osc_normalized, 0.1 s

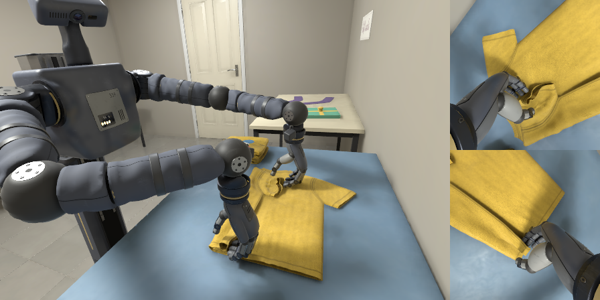R 566 -151 35, -61 0 -79, 79 -1 -61, 37, tips 15 20 125, 21 73 125, 4 73 126, -12 73 122, -28 74 109. L 641 150 37, -61 0 -79, -79 0 61, 39, tips 15 -20 124, 21 -73 125, 4 -73 125, -13 -72 122, -27 -74 109. Base. Camera 751 -526 432, -38 84 -38, 92 38 -8

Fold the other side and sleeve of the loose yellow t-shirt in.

[0.031, -0.001, 0.015, -0.002, -0.044, 0.001, 0.23, 0.000, 0.000, 0.000, 0.000, 0.000, 0.000, 0.000, 0.000, 0.000, 0.000, 0.000, 0.000, 0.000, 0.000, 0.000, 0.032, 0.001, 0.015, 0.000, -0.044, 0.000, 0.23, 0.001, -0.006, -0.001, 0.000, 0.000, 0.000, 0.000, 0.000, 0.000, 0.000, 0.000, 0.000, 0.000, 0.000, 0.000, 0.000, 0.000, 0.000]
